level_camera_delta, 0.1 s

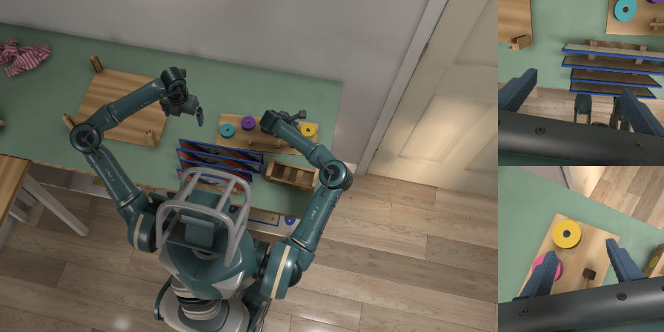R 148 1495 849, 54 80 26, 44 -1 -90, 65. L -252 1333 818, 0 100 0, 94 0 -34, 110. Base. Camera 1601, -2 90 43, 100 3 0

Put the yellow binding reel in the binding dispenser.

R501520534504523491500 L500500500500500500500 B500500500
